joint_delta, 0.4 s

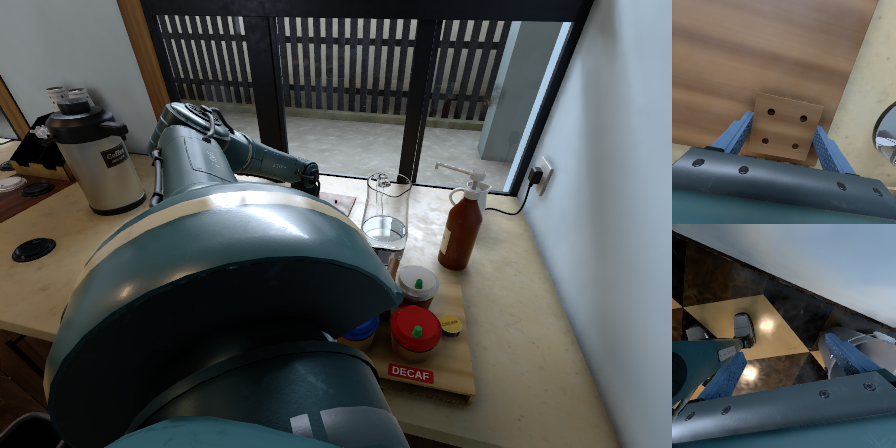R joints 3 37 -87 50 -160 14 -113, 91 -360 488, 0 -1 -100, 2 -100 1, 110. L joints 76 100 -114 69 -73 51 18, 218 718 884, 6 7 -100, 81 -59 1, 80. Torso joints 475. Base. Head 70 36. Camera 59 81 1418, 28 76 -59, 94 -34 0

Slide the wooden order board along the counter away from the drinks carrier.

R500500501501499501500500 L498434466357608509363490 B500500500
